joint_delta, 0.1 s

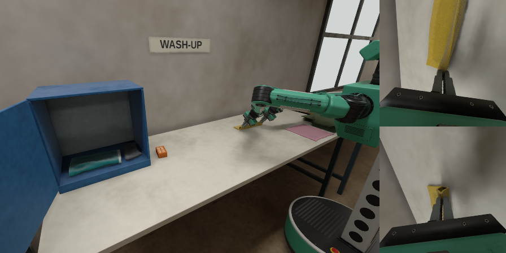R joints 76 10 -90 88 -139 81 173, 674 60 54, 57 0 -82, -82 1 -57, 4. L joints 101 47 -124 104 -128 48 -14, 685 271 51, 57 -1 -82, -82 2 -57, 4. Torso joints 587. Base. Camera -249 1349 607, 79 -48 -38, -52 -85 0

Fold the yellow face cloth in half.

R449504528525432526505498 L476518501530424504553497 T501 B500500500
